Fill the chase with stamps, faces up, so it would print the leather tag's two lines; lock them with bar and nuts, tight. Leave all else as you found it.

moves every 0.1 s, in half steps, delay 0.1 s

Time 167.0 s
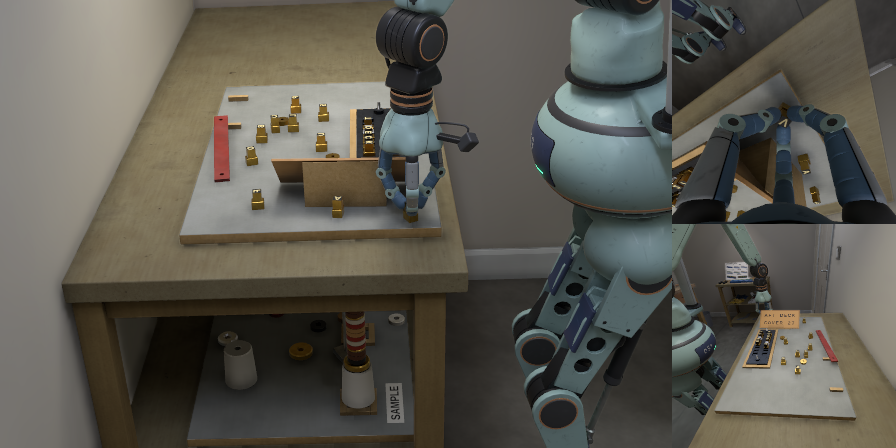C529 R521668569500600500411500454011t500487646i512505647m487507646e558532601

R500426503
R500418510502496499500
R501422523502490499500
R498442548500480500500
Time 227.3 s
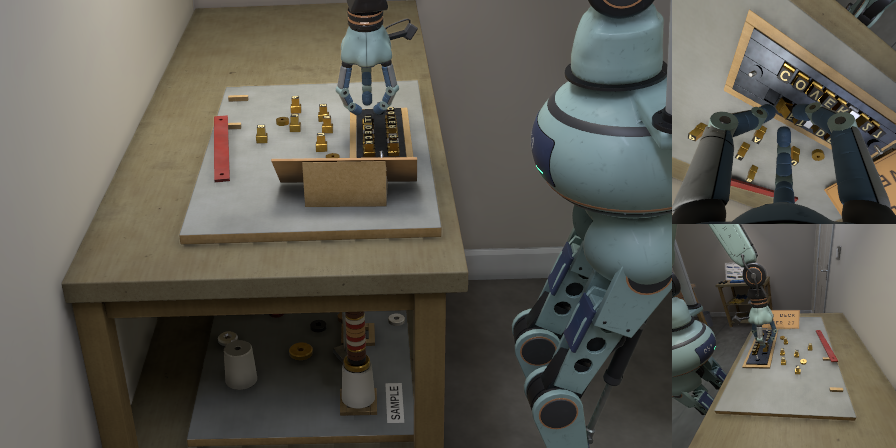C529 R509664650501599511498511401024t500480647i517510647m483510647e553528638

R499516498
R500510500
hold
hold
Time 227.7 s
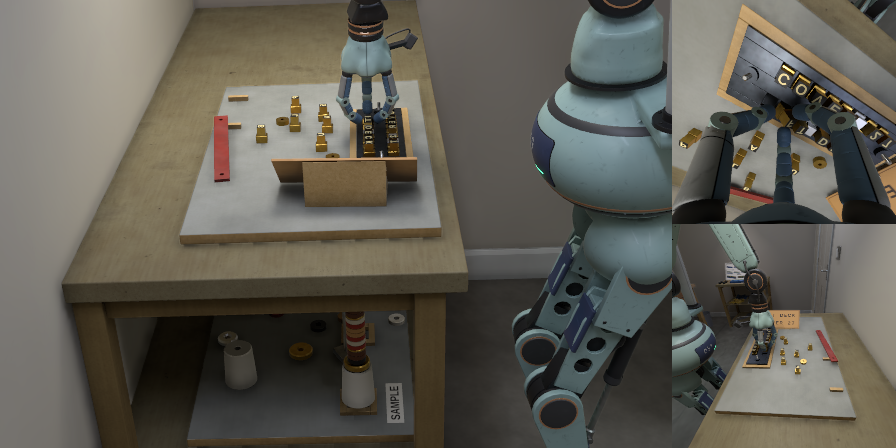C529 R509667650501599511498511401024t500480647i517510647m483510647e551530638

Rt500505500i496498500m505497500
hold
Rt500505500i495497500m505497500
Rt500505500i495497500m505497500
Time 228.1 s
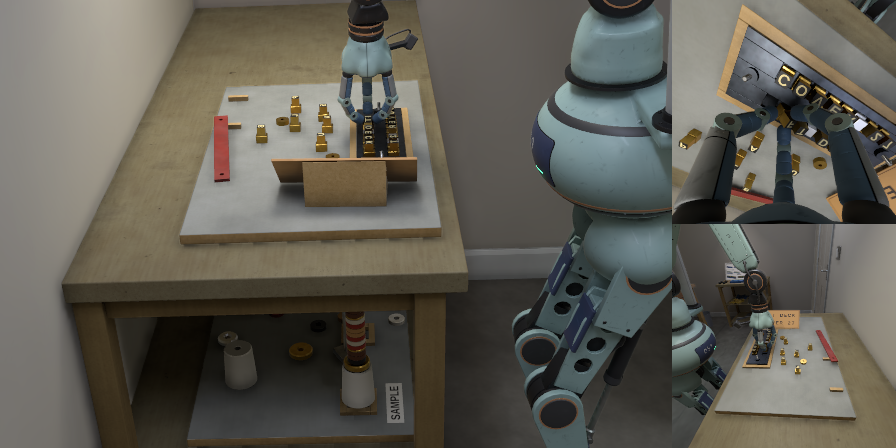C529 R509667650501599511498511401016t500485647i514508647m486508647e551530638

Rt500505500i499500500m501499499
Rt500505500m501500499
Rt500505500
Rt500505500
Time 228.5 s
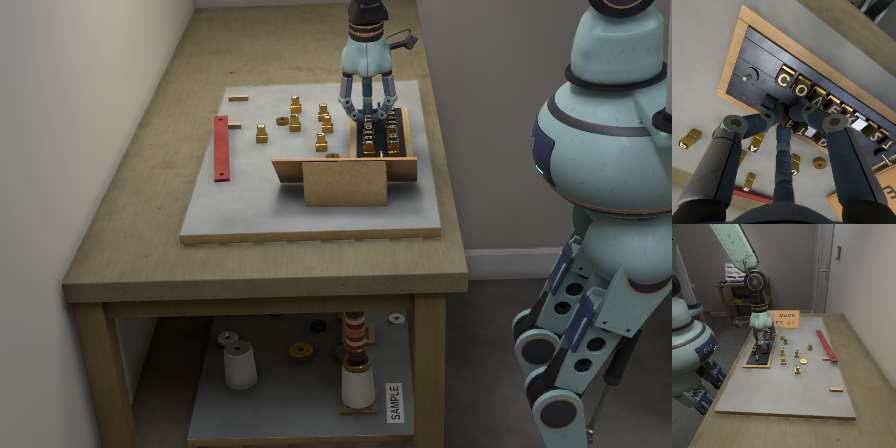C529 R509667650501599511498511401012t500490647i514508647m486507647e551530638

Rt500505500
Rt500501499i496498498m504498498
Rt500503497i492495496m508496496
hold
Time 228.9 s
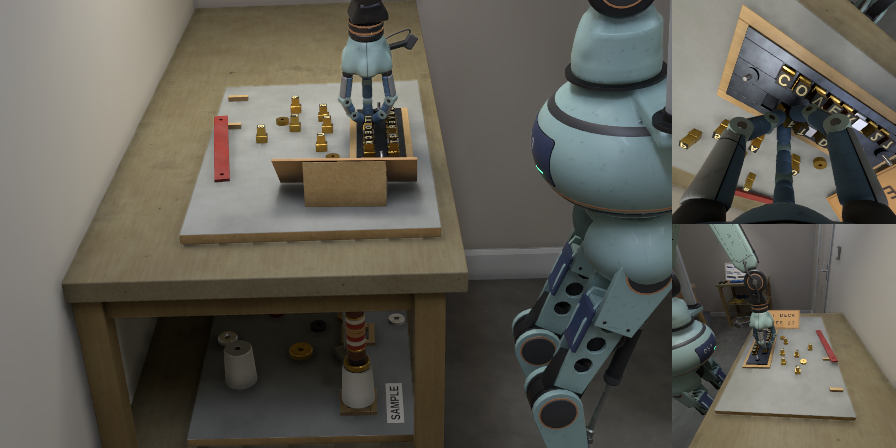C529 R509667650501599511498511401009t500493646i513507647m487507647e551530638

Rt500504498i492496497
hold
hold
Rm508497497
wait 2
R500498500
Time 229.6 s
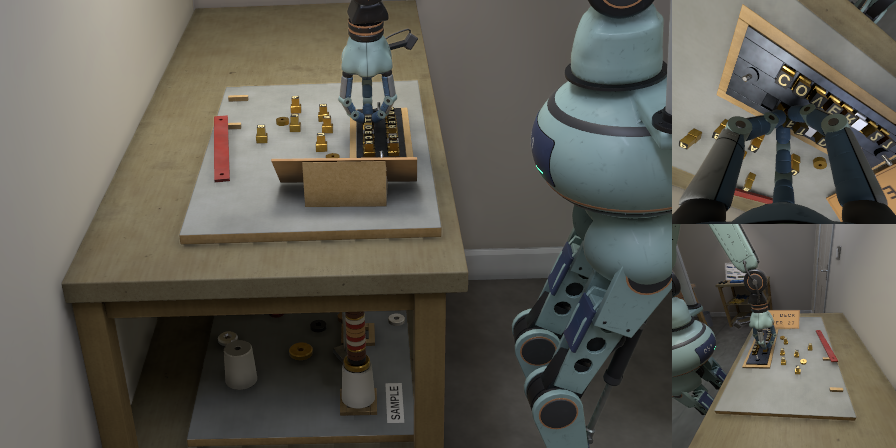C529 R509667650501599511498511401007t500494646i513507647m487506647e551530638

R500494500
R500490500
R500488500i491498496m508498497
R500484500
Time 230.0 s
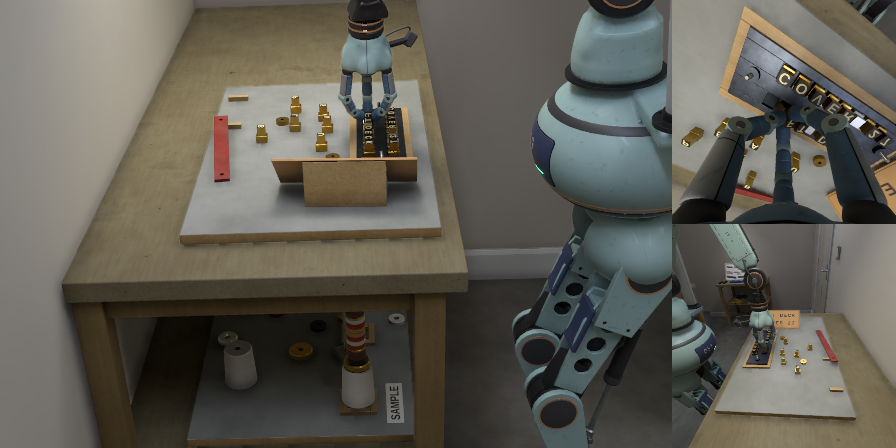C529 R509665650501599511499511401007t500494646i513507647m488506647e553529638

R500484500
R500486500t500502499m508498496
R500490500i492497496
R500494500
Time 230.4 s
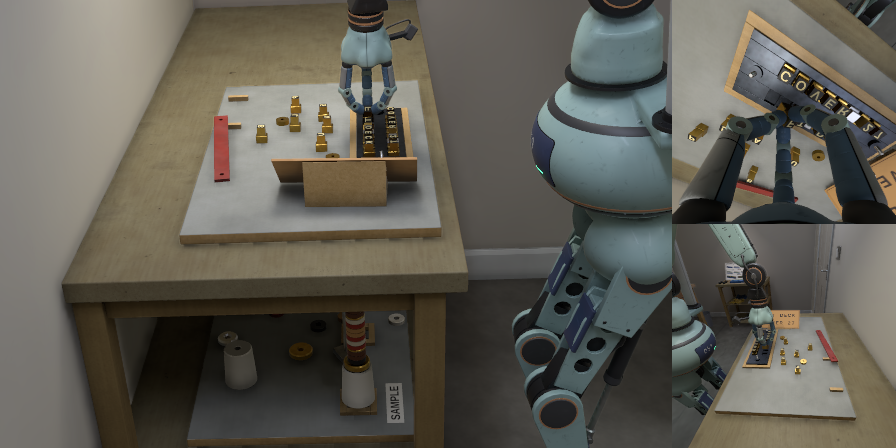C529 R509663650501599511498511401007t500494646i513507647m487506647e555527638

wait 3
Rt500501499
hold
Rm509498496
hold
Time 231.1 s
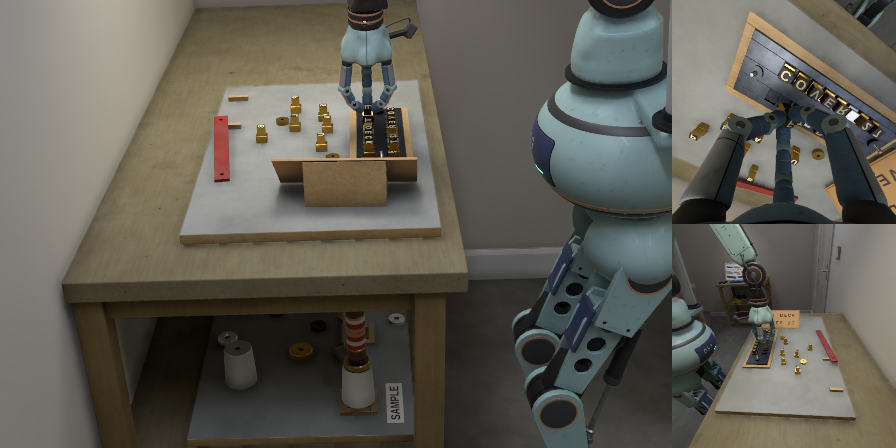C529 R509662650501599511498511401007t500494645i513507647m487506647e555527638

Ri491498496
R500500500500502500500t500501500
R499500506498504501500
R500500516497506503500
